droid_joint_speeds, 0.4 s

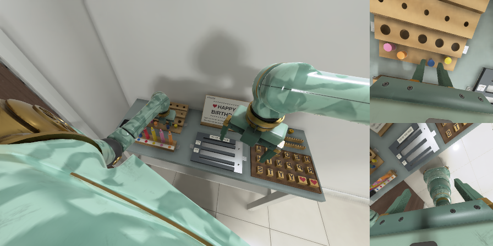R joints 100 9 -97 106 126 -99 126, 348 26 1130, 0 0 -100, 0 -100 0, 110. L joints 12 25 1 84 53 -102 -130, 434 416 855, 17 6 -98, 36 -93 0, 30. Torso joints 458. Base. Camera 93 45 1488, 50 36 -79, 59 -81 0

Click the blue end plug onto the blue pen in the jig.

[0.00, 0.00, 0.00, 0.00, 0.00, 0.00, 0.00, 0.00, 0.01, 0.00, 0.00, -0.01, 0.00, 0.00, 0.00, 0.73, 0.000, 0.000, 0.000, 0.000]
